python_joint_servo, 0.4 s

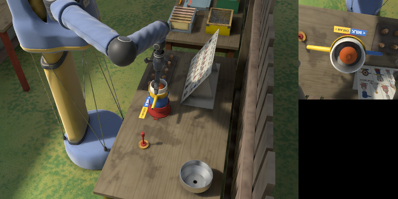R joints 96 50 -114 126 -72 -8 80, 580 -261 245, 0 0 -100, 10 99 0, 152, tips 0 -118 158, 15 118 161, -15 118 161. Torso joints 879. Base. Camera 698 -1681 1507, -9 70 -71, 100 9 -4
arm.servo_j([1.678, 0.870, -1.988, 2.199, -1.262, -0.146, 1.397])
arm.gripper.move(0.152)
arm.move_thumb(0.000, -0.118, 0.158)
arm.move_index(0.015, 0.118, 0.161)
arm.move_middle(-0.015, 0.118, 0.161)
torso.move(0.879)
base.move(0.000, 0.000, 0.000)

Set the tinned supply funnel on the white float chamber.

arm.servo_j([1.688, 0.880, -1.984, 2.199, -1.270, -0.134, 1.388])
arm.move_thumb(0.000, -0.105, 0.168)
arm.move_index(0.015, 0.105, 0.169)
arm.move_middle(-0.015, 0.105, 0.169)
